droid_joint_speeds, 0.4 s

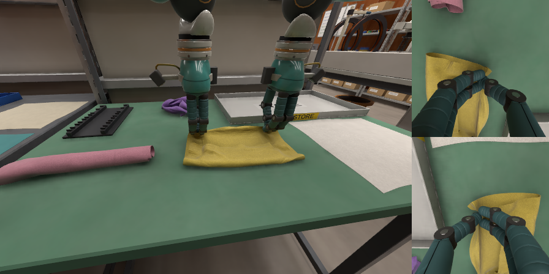R joints 90 60 -89 95 92 -71 -127, 499 -220 36, 5 0 -100, -100 0 -5, 0, tips 0 -6 147, 12 5 147, -12 5 148. L joints 104 21 -97 69 -77 69 66, 505 -38 38, 4 0 -100, 100 0 4, 0, tips 0 4 146, 12 -1 146, -12 -3 147. Torso joints 483. Base. Head -9 31. Camera 197 -13 202, 84 -13 -52, -15 -99 0

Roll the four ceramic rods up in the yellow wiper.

[0.02, 0.04, 0.00, 0.08, -0.03, 0.00, 0.05, 1.00, 0.000, 0.000, 0.000, 0.000, 0.000, 0.000, 0.000, 0.000, 0.000, 0.03, 0.04, -0.01, 0.10, -0.03, -0.03, 0.07, 1.00, 0.000, 0.000, 0.000, 0.000, 0.000, 0.000, 0.000, 0.000, 0.000, 0.000, 0.000, 0.000, 0.000, 0.00, 0.00]
